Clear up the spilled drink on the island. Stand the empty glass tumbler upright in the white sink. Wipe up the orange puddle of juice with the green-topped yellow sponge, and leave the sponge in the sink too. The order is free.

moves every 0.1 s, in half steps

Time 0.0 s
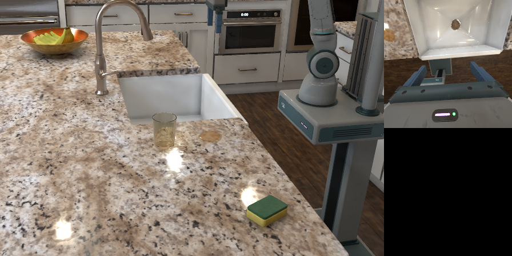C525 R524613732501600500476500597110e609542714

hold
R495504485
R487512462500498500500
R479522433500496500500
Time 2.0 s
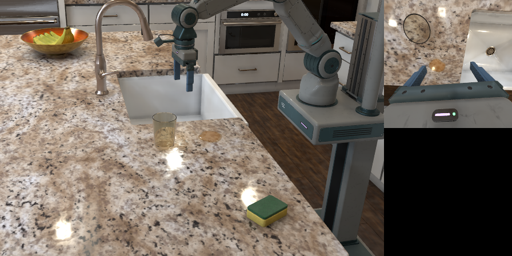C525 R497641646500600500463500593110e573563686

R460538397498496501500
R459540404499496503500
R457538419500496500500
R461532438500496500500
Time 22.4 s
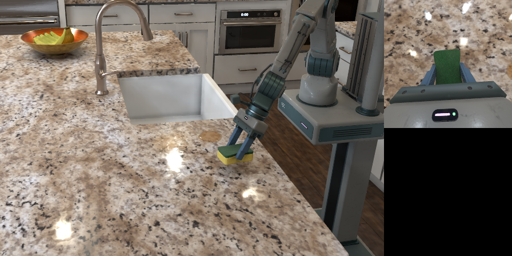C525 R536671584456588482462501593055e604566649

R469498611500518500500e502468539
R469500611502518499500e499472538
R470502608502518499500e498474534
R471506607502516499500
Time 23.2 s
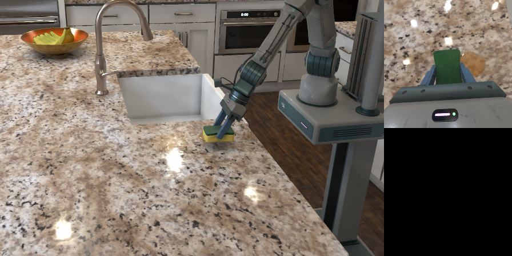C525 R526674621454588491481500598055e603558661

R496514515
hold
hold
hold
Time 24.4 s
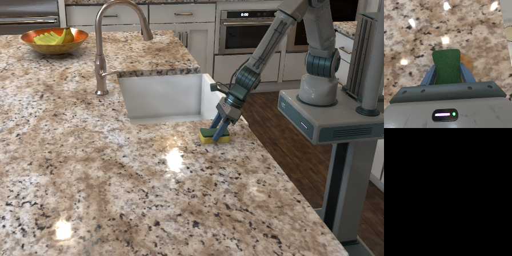C525 R523682634454588490481501598055e599560661

R490504560
R490504560
R485502559
R478502554
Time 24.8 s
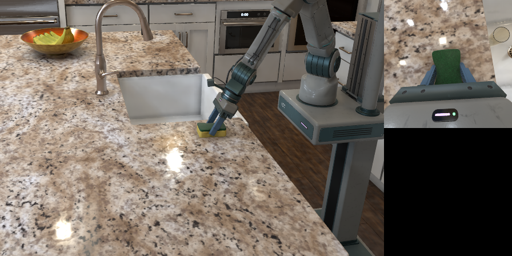C525 R521682645454588490481501598055e596558666

R470502540503500501500
R470504507
R475502474
R488502453
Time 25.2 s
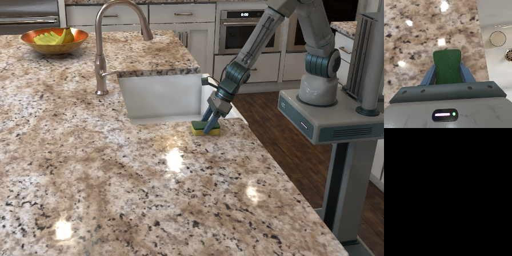C525 R515682645454588491481500598055e592558668

R501502443
R510502440
R511502438
R510502440
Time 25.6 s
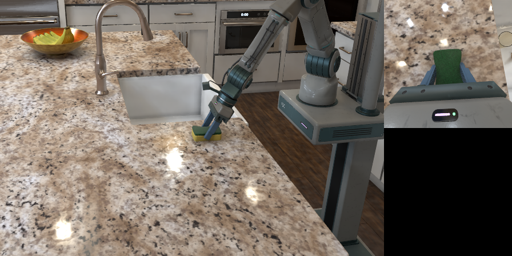C525 R517682636454588492481499598055e594561663

R510502440
R511492447
R508480459
R500460485
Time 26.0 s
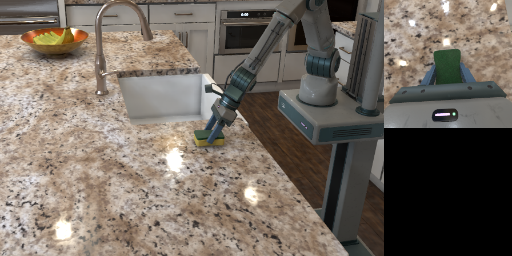C525 R519680625454588492481499598055e596562659

R494446511e500470548
R490450526e495470553
R490468526e495480537
R493488514e498490516
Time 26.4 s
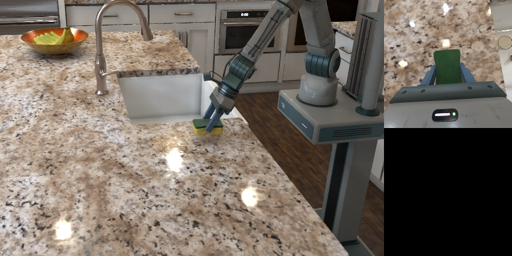C525 R517671629454588491481500598055e596557668

Re500498504
R501500502
hold
hold
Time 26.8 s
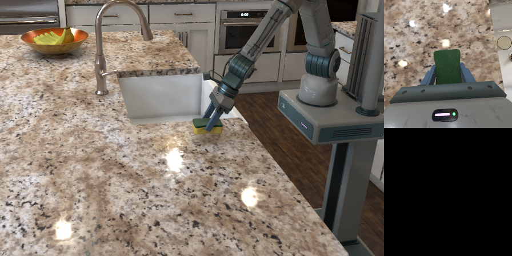C525 R517671630454588491481500598055e596556668

hold
R491500524500502500500
R482500552
R472498583500504500500
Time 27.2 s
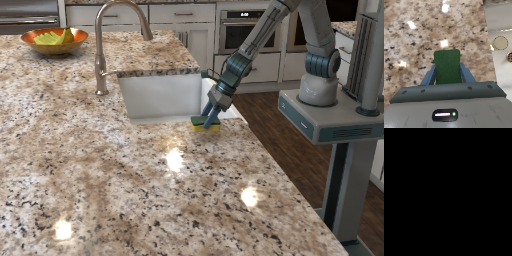C525 R514671636454588492482500598055e595556670

R466498599
R463500609500504500500
R462500611500504500500
R464500610500504500500
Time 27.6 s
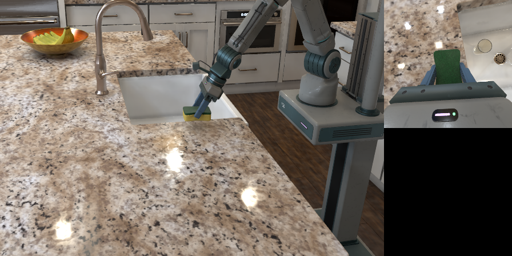C525 R507671657453588493485500599055e590553681

R462500611500504500500
R462500611500504500500
R462500609500504500500
R462500609500504500500
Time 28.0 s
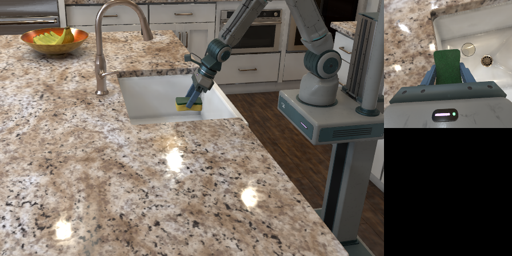C525 R499671679453588494487500599055e584553696

R462500609500506500500
R462500611
R464500610500504500500
R464502610500504500500
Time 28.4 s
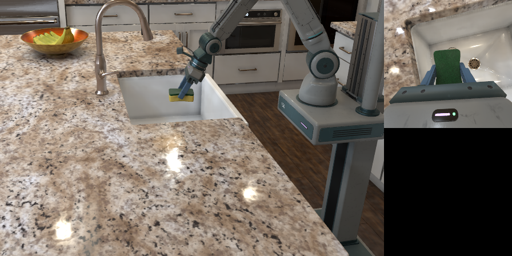C525 R492671702453588495490500600055e579554712

R464504610500504500500
R463508609500504500500
R463514609500506500500
R465524608
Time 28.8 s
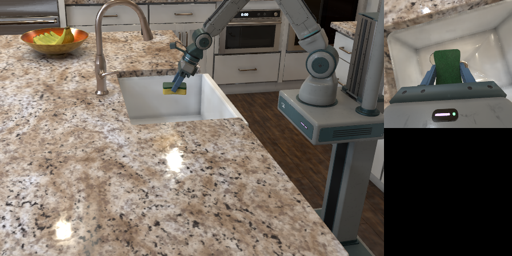C525 R484673724453588497494500600055e575559728

R464532606500504500500
R465542603500504500500
R467552596500504500500
R470564588501504502500
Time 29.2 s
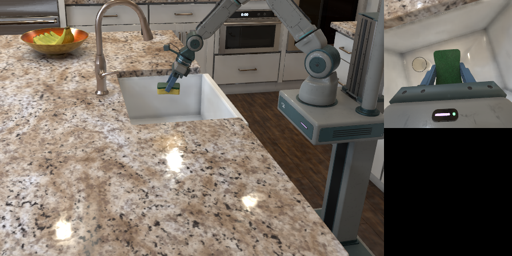C525 R477683744453588497496501600055e570568743

R473574582501504502500
R477586572
R481594559500504500500
R483602545
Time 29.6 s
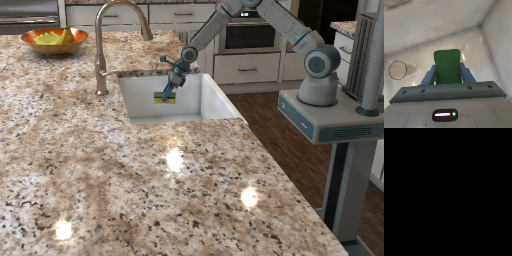C525 R472700758453588499499501600055e562583754

R486606533
R493610523
R496612515
R497612508
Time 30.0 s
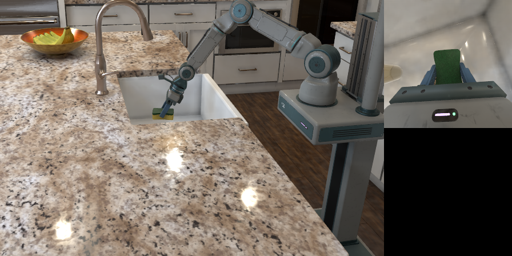C525 R471723762453588499499501600055e555600758

R499612503
R500600500
R500584500
R499560498
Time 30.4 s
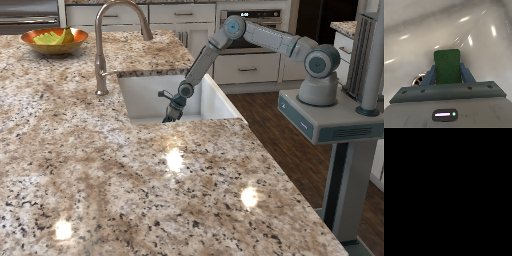C525 R471742762453588499499501600055e549616758

R500540500
R500520500
R503508501502500499500
hold
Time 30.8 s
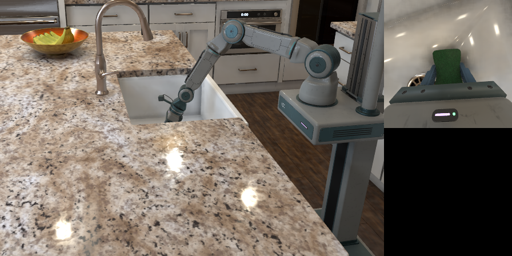C525 R471746762453588499499500600055e548621758

hold
hold
R500502500500500500540
R500502500500500500540
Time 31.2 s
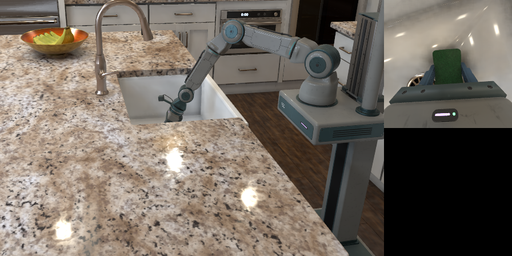C525 R471746762453588499499500600076e548621758

R502502499499500498540
R500500500500500500519
hold
hold
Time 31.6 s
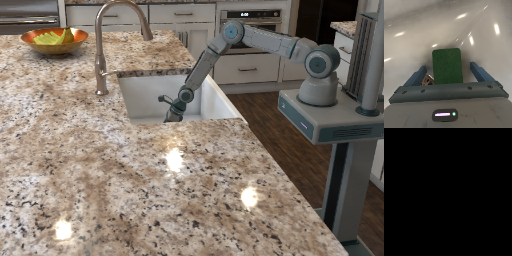C525 R471746762453588499499500600110e548621758

R499488498
R499466498
R500440500
R500416500
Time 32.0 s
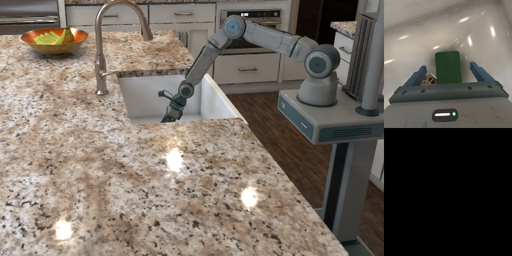C525 R471738762453588499499500600110e549616758

R500402500
R500394500
R503394501
R500394500
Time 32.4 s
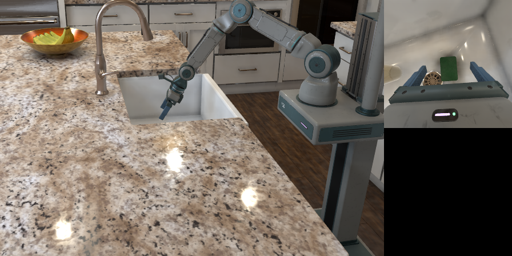C525 R471717762453588500499500600110e555599757

R502396499e541434508
R500396500e543438509
R501394502e543440503
R499394498e540442497
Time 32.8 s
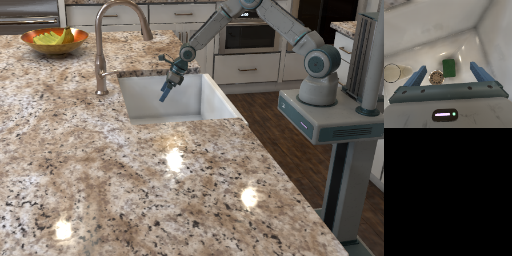C525 R471698762453588500499500600110e563586758

R501400497e540448497
R500410500e536456497
R500430500e527468497
R499450498e518478496
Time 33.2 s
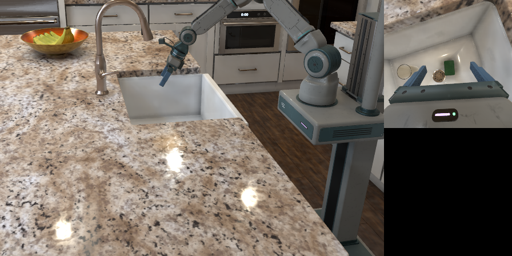C525 R471679762453588500499500600110e570576757

R500472500e510488498
hold
hold
hold
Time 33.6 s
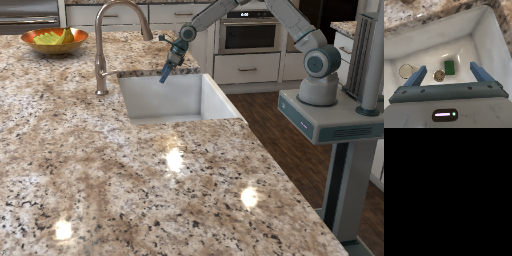C525 R471676762453588499499500600110e572575756

R500500500
hold
hold
hold
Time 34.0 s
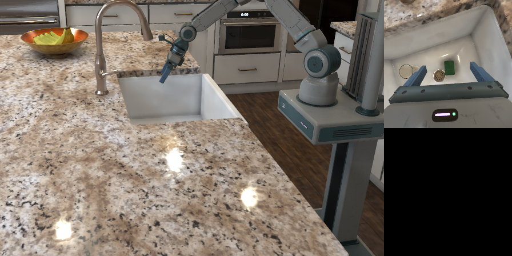C525 R471676762453588499499500600110e572575756

hold
hold
hold
hold
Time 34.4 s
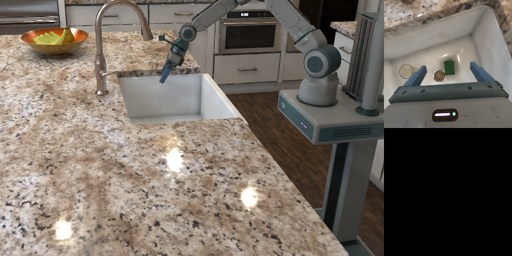C525 R471676762453588499499500600110e572575756

hold
hold
hold
hold
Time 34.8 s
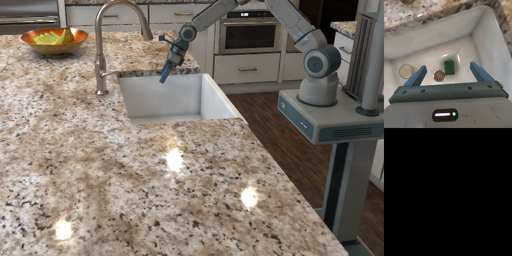C525 R471676762453588499499500600110e572575756

done
